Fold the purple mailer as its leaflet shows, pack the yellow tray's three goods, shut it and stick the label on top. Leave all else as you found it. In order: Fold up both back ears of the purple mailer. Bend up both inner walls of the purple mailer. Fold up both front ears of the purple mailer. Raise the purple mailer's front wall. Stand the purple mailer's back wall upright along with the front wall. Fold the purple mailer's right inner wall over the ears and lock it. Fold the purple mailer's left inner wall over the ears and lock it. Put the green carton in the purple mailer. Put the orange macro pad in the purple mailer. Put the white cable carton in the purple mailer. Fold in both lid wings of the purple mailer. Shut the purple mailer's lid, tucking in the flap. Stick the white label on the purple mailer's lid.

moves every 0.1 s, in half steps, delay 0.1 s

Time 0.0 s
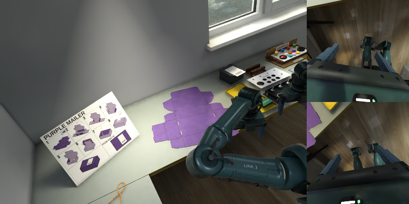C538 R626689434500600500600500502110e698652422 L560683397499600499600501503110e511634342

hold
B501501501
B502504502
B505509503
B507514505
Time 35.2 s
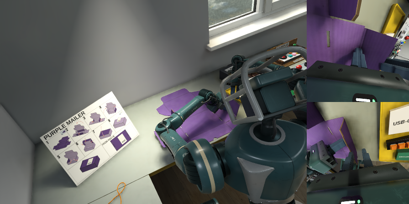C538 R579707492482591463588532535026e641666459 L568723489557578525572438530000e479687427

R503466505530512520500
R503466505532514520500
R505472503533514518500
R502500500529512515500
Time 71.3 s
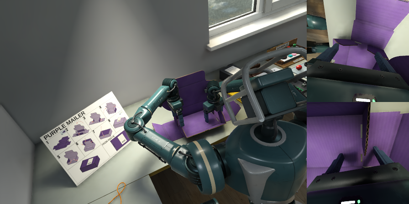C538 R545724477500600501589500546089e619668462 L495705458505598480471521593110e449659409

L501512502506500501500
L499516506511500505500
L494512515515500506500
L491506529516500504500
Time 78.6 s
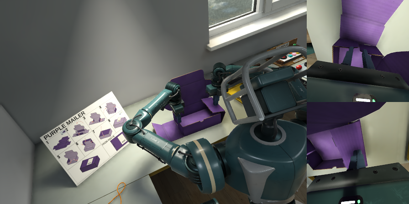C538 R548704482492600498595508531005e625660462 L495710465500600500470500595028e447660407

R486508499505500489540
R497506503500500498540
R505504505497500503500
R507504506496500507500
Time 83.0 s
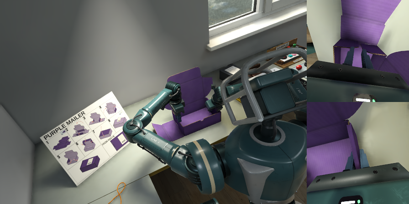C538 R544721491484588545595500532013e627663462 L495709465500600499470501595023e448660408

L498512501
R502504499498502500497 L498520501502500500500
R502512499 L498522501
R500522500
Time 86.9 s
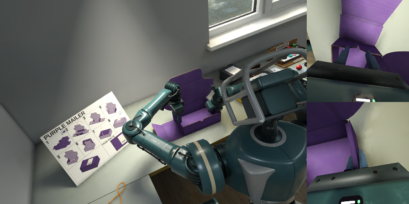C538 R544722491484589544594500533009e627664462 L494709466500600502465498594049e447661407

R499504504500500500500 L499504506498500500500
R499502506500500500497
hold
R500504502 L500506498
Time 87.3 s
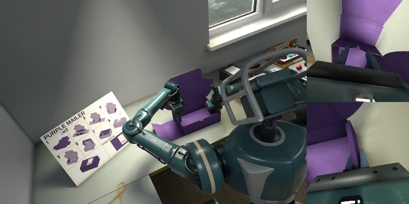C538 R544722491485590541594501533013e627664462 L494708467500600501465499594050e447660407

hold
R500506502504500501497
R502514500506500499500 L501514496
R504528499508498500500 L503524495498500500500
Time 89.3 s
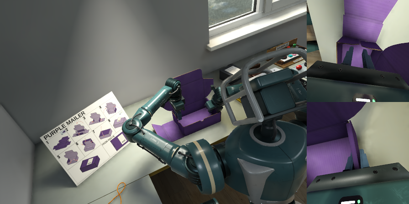C538 R544722491483588544593500536011e628664462 L495703464500600500473500596023e447659406

L450500476500572500500
L450500478500572500500
R501518502504500501497 L450502478502570500500
L444508478505570495500
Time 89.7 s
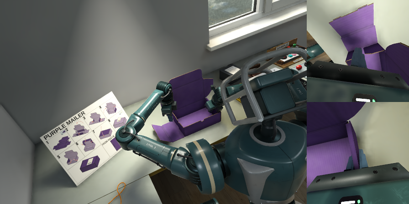C538 R544722491483588544593500536009e628664462 L484703458501600500526500596000e441660398

L437516481511568490500e467510430
L432524484516566485500
L428528485519566480500
L428534485520564476500
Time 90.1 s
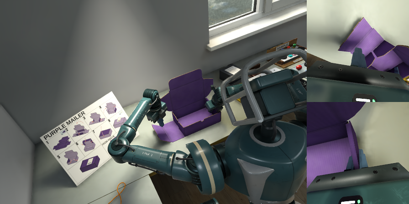C538 R544722491483588544593500536009e628664462 L471705454509599506570489570000e434663383

L437542487521558474500
L472568497522536468500
L508588508522514462500
L533554516513504472500
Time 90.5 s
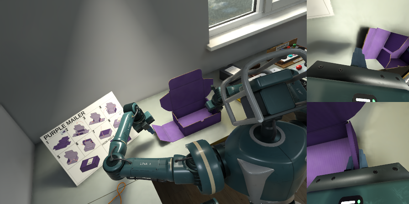C538 R544722491483588544593500536009e628664462 L459716451535593513586463535000e431669370

L545506519505500487500
L551484520
L545484519501500496500
L528490513
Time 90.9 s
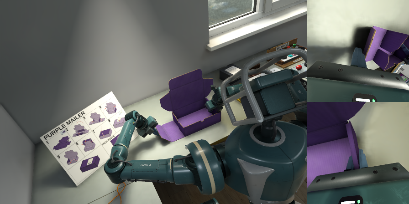C538 R544722491483588544593500536009e628664462 L467721454547586518580449531000e431672370

hold
hold
hold
L507494504500500502500e501488506
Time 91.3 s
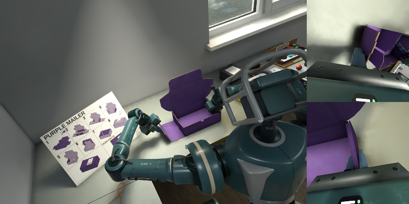C538 R544722491483588544593500536009e628664462 L471719456548586518580448531000e431672372

L513484505499500504500e502488511
L521472507498500508500
L528466511495500511500
L537466515495500511500
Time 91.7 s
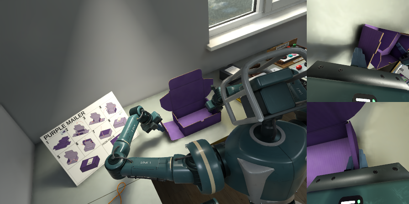C538 R544722491483588544593500536009e628664462 L473716457545587518581451532000e432670374

L541470516494500509500
L543474517492502515500
L545478519490502522500
L547482519488500526500
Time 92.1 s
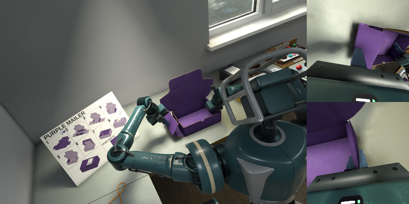C538 R544722491483588544593500536009e628664462 L481709460537592514586461533000e434667383

L545488517487500528500
L545494517489500530500
L545498517489500530514
L539502516488500526500e546474565
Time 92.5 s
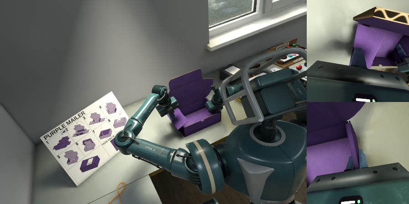C538 R544722491483588544593500536009e628664462 L491705463516598507592482536000e441662398

L528506513489500520540
L513506505495500513540
R501518502 L501506502499502504540
L494506501501500496533
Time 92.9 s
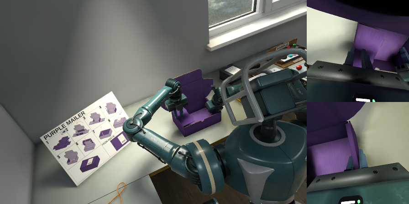C538 R544722491483588544593500536009e628664462 L497705466501600500593499536025e448658408

L492506498502500492500
L490506498505500489500
L488508497506500483500
L490510500507500479500
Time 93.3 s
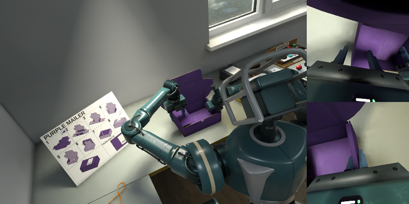C538 R544722491483588544593500536009e628664462 L495706465506600502593494536058e446660405

L496512501509500480494
L515512508505500487500
L532512514
L526510512
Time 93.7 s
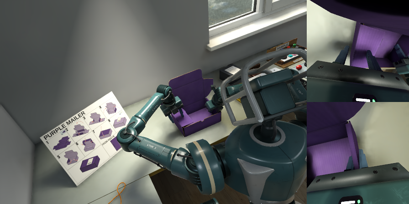C538 R544722491483588544593500536009e628664462 L496707465519598508591479535052e442663400

L509506506
hold
hold
L497518505505496514497
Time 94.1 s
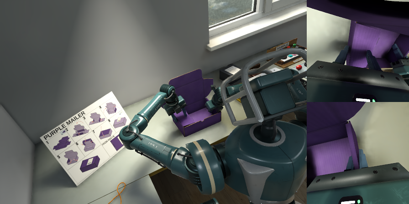C538 R544722491483588544593500536009e628664462 L499708467520598507591479535052e444664402

L493532511511494529492
L493540513514496536500
L494542515514498534493
L489542518523498526500
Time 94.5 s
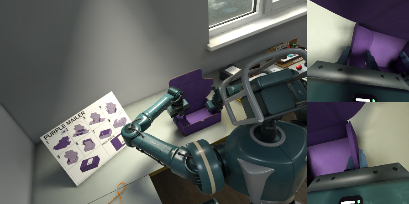C538 R545722491484588544594500535009e628664462 L497714468498599516593496537041e445663405

L489536522531498518490
L483530521536500515488
R496516499504498501521 L485524519534502512490
R496504499 L485520511520500509488
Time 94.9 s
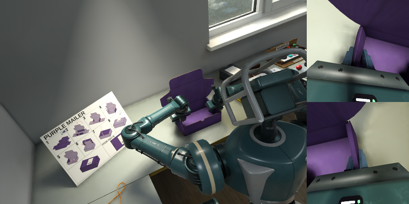C538 R545722491484588544594499535010e628664462 L494720472485591538593500537024e445665404

R498486500 L487514503505498503490
R498454500504498501500 L492510500500498502493
R500422502 L492506498
R500410502502498500500 L495506497
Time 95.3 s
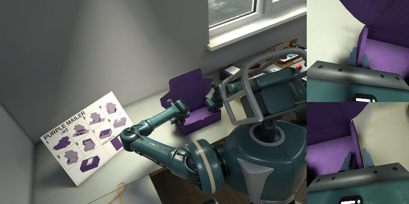C538 R544715491483588545593499536030e628662462 L492722473483588543593500537009e443666402

R500418502 L497508497
R500450502 L499512498
hold
hold
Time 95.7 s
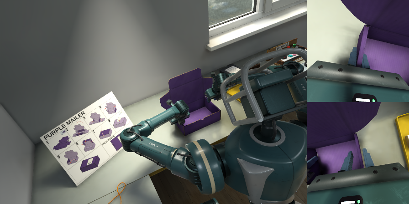C538 R545701491483588545593499537030e629654461 L492722473482588544593500537009e443667402

R500500500 L500500500500500500500
R500500500
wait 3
Re500492502 L498510500e498496501
L499520498
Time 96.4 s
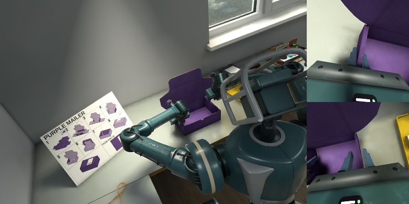C538 R545701491483588545593499537030e629654461 L492722473482588544593500537009e443667402

L499530498
L499536498
L499536498
L497534497
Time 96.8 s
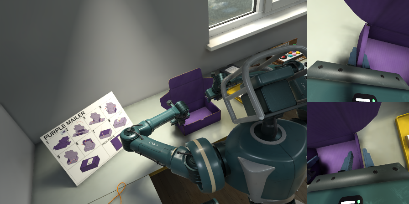C538 R545701491483587545593499537030e629653461 L492723473483588543593500537010e443666402

hold
hold
R545492503484516496530 L498510500501500502520
R592486504468532494500 L500480502
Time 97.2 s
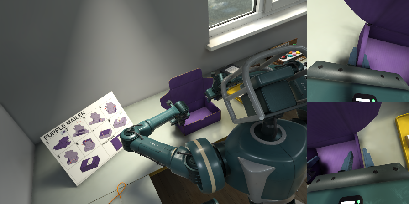C538 R546701491484588544593500535031e629653461 L492724472483589542593500537009e443666402

R612490496464546495500 L501434504
R618500487464558495500 L498396500504498499480
R621510492471568501500 L484400488498490489500
R623516501478572505500 L469422476491480477500
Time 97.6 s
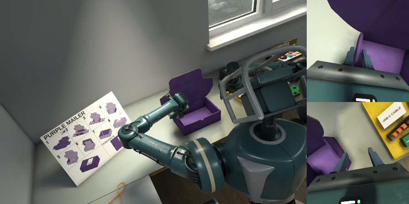C538 R570700490498597523600502498060e642652458 L492708472483589542592499539019e443661401

R625520503484574506500 L451448464484468463500
R624520505484576506500 L439466454480460454500
R624518507484576506500 L440476457479458450500
R622520507486572505500e572508447 L450478469479458450500
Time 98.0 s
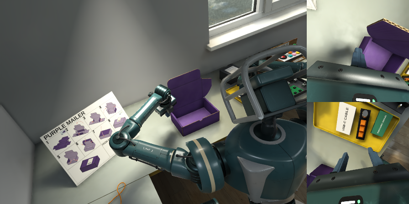C538 R598704491502600509582504443060e660656450 L480697464501596529576481562000e437658390

R610530506488566505500 L465482492479456450500
R592536504488554505500 L479484511477456449500
R553526502493532502500 L486484523479456450500e502500507
R516510502 L488484524479456450500
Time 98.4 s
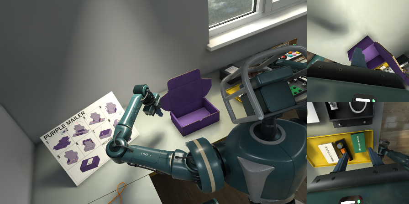C538 R621710491499600500549500413060e674659440 L474693463531593518541470586000e434660383

R500500500 L486482523479456450500
L486482525479456450500
L485482527481456450500
L483482527481456450500
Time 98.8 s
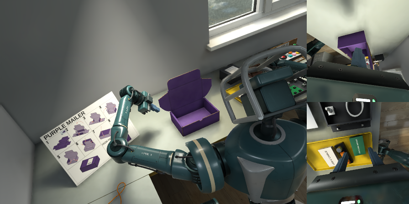C538 R621711492500600500547500412060e675660439 L471689469559579519498478598000e434662384

L481480528479456450500
L481480526481460452500
L490488516491476471500
L497496505498490491500
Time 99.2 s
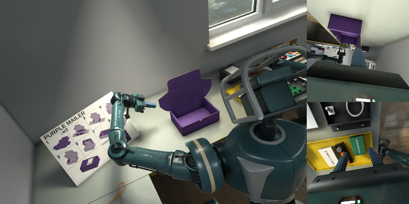C538 R621711492500600500547500412060e675660439 L467685474576558530464499593000e434665384

hold
hold
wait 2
L500498498
R500498498
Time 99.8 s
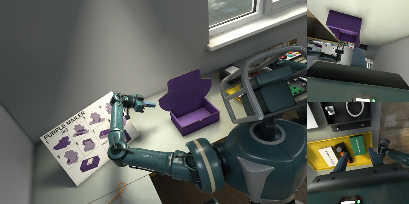C538 R621710492500600500548500412060e675660439 L467685474576557531462500593000e434666383

L500498498
hold
hold
R500504500
R502524500
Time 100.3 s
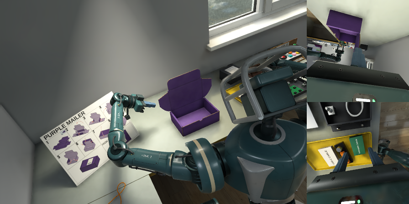C538 R621710491500600500548500412060e675660439 L467684474576557531462500593000e434665383

R506546501
R506546501
R502534500
R500528500
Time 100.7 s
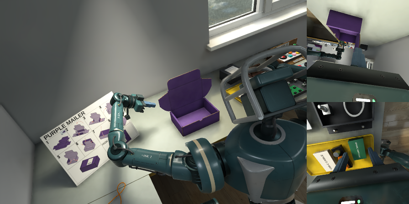C538 R622718492500600500547500412060e675662438 L467684474576557531462500593000e434665383

R500524500
R500516500
hold
hold
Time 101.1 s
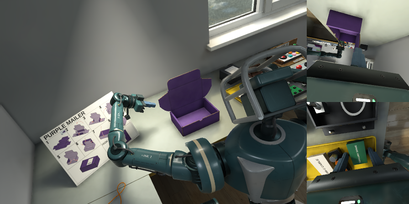C538 R622723492500600500547500412060e675664438 L467684474576557531462500593000e434665383

hold
R500498500500500500497
hold
R500500500500500500497
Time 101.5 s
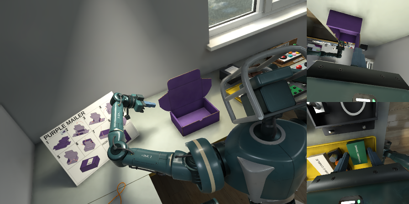C538 R622723492500600500547500412057e675664438 L467684474576557531462500593000e434665383

hold
R500500500500500500497
hold
R500500500500500500497
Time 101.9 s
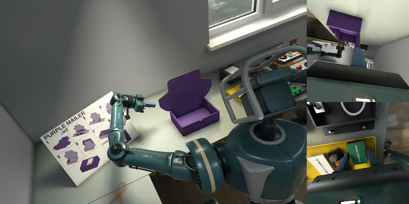C538 R622723492500600500547500412051e675664438 L467684474576557531462500593000e434665383

hold
R500500500500500500497
hold
R500500500500500500497
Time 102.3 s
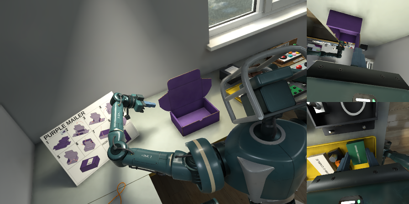C538 R622723492500600500547500412045e675664438 L467684474576557531462500593000e434665383

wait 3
R486456499500496500500
R466418498500486500500
R427426497500468500500e461470536
R393458493498454500500e435474554
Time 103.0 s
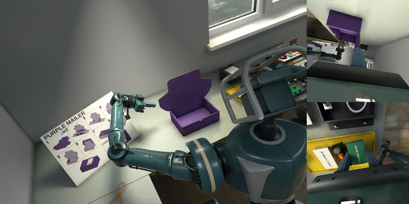C538 R618714491500600500552500414044e673661440 L467684474576557531462500593000e434665383

R376472493500446500500e422478557
R374472492500444500500e413482555
R376470493500446500500
R374472492500446500500
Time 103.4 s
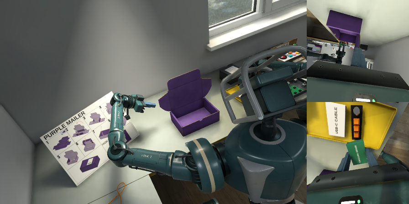C538 R593706490500600500580500440044e657656452 L467685474576557531462500593000e434666383

R374474492500444500500
R375478490500444502500
R373484488501442502500
R374492484502438500500
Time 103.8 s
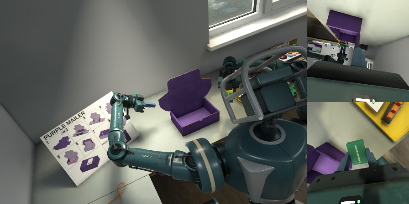C538 R565700488500600499598499479044e634653460 L467684474576557531462500593000e434665383

R373498482500434500500
R379508483500438502500
R413540487501454502500
R452576493502474500500
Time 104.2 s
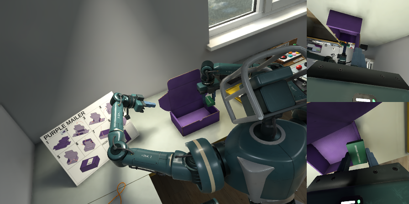C538 R537699484501600499596500526044e608653461 L467684474576557531462500593000e434666383

R482598498500490500500
R494596501
R500570500
R502538499501500502500
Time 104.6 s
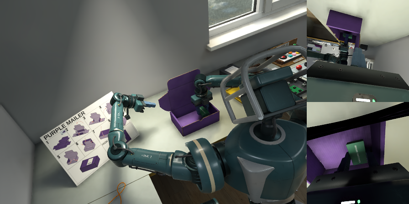C538 R531718483501600499593500538044e602663461 L467684474576557531462500593000e434666383

R502516500
R502504500500500500500
R500502500
hold
R500502500500500500510
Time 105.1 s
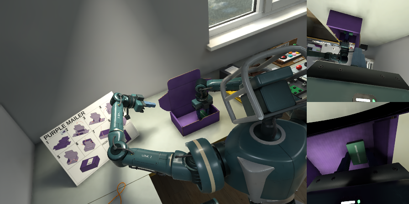C538 R531723483500600500593500538044e603665461 L467684474576557531462500593000e434666383

hold
R500496500
R500472500
R500448500
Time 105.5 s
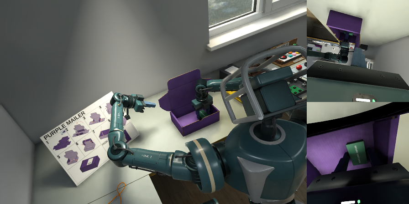C538 R531723483500600500592500538054e603665461 L467684474576557531462500593000e434666383

R500440500
R500444500
R500466500
R500488500
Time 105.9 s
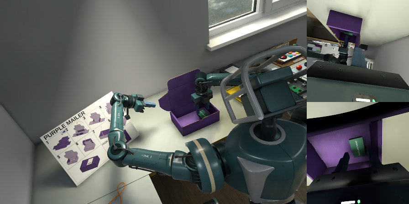C538 R531711483500600500592500538054e603660461 L467684474576557531462500593000e434666383

L500500500
hold
R502494500500500500497
R511460505500506500496
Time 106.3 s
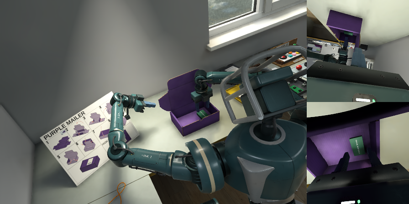C538 R531710483500600500592500538053e602659461 L467684474576557531462500593000e434666383

R529430509500514500497
R566446518500528500500
R601480526500544500500e593482508
R618498531498552500500
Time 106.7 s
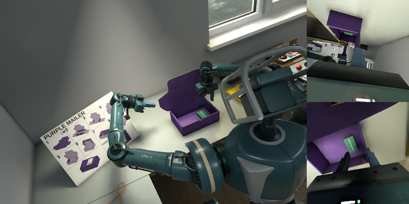C538 R541699486500600500597500523048e609654461 L467684474576557531462500593000e434665383

R618502531498552500500
R619508529498556500500
R619514527500560498500
R618518524500560498500
